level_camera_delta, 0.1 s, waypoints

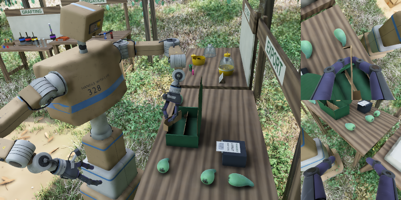R -301 738 720, 62 69 37, 51 0 -86, 80, tips 0 -49 146, 0 48 147. L 30 718 1055, -28 91 -32, -75 0 66, 0, tips 0 9 146, 0 -6 146. Base. Camera 921, -5 49 87, 100 9 0

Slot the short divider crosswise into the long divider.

R501500501500500500501t500500500i500500500 L501500501t500493496i500512495 B507447606
